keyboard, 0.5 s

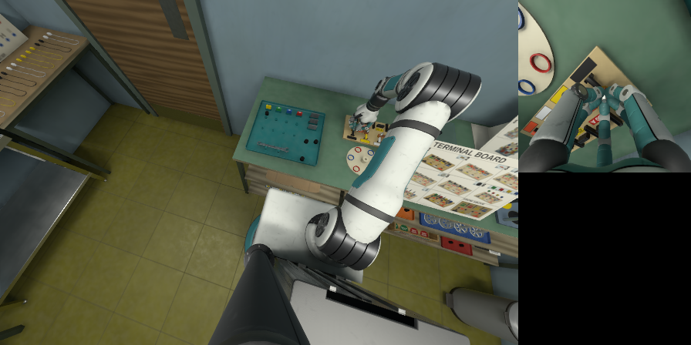R 514 772 559, 1 100 -1, 43 0 90, 9, tips 0 -13 146, 12 -3 147, 7 10 146, -7 10 147, -12 -4 146. Base. Camera 818, 0 93 36, 100 0 0

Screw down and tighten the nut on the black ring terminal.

> e56 x9
